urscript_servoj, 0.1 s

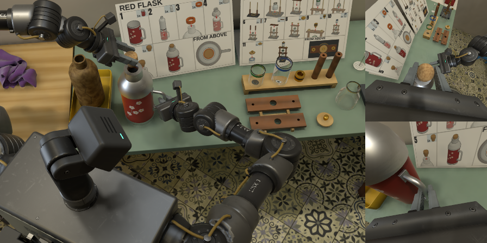R joints 72 15 -97 95 -20 -29 -93, 573 105 105, 45 68 -57, 83 -55 0, 12. L joints 117 54 -109 124 -40 -4 -67, 546 192 318, 48 -55 -69, -76 -65 0, 39. Torso joints 707. Base. Camera -149 -326 1320, 47 23 -85, 44 -90 0
servoj([1.2517, 0.2584, -1.6935, 1.6641, -0.3527, -0.5146, -1.6187]) # right
rq_move(228) # right
servoj([2.0388, 0.9476, -1.9107, 2.1655, -0.6980, -0.0615, -1.1704]) # left
rq_move(165) # left
set_torso([0.707])
set_base([0.000, 0.000, 0.0000])

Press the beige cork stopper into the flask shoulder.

servoj([1.2497, 0.2600, -1.6944, 1.6666, -0.3445, -0.5157, -1.6256]) # right
rq_move(255) # right
servoj([2.0375, 0.9482, -1.9107, 2.1660, -0.6974, -0.0619, -1.1719]) # left
rq_move(188) # left
set_base([0.000, 0.000, -0.0006])
